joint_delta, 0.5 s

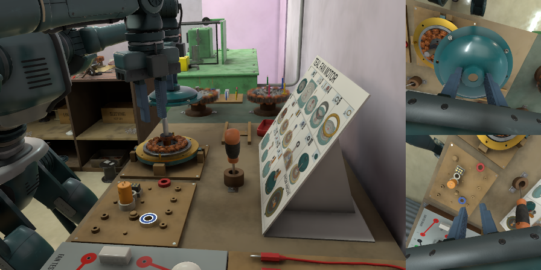R joints 113 42 -98 106 -72 93 -72, 428 -165 201, 0 0 -100, 71 71 0, 25. L joints 100 46 -83 117 103 -99 72, 386 165 186, 0 -1 -100, 0 100 -1, 43. Torso joints 333. Base. Camera 616 -747 386, -15 92 -36, 99 14 -5

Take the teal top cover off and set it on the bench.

L405655462538394563369490 B500500500
